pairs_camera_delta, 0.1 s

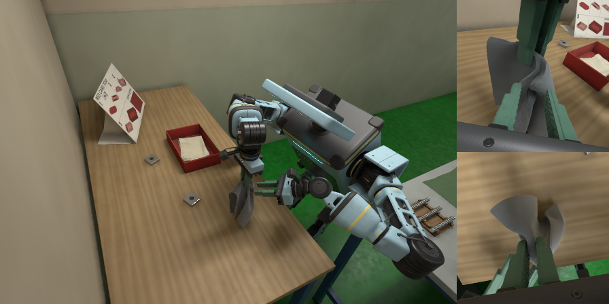R 59 103 943, -6 77 63, -46 -59 67, 11. L 110 130 960, -90 6 43, 31 -59 75, 31. Base. Camera 1688, 6 -77 -63

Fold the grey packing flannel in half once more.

R: position x=+0 y=+0 z=+0 grip=-5 | L: position x=-6 y=+0 z=+2 rotation rx=-0.1 ry=+0.0 rz=+0.0 | base forward=+0 left=+0 turn_left=+0.0
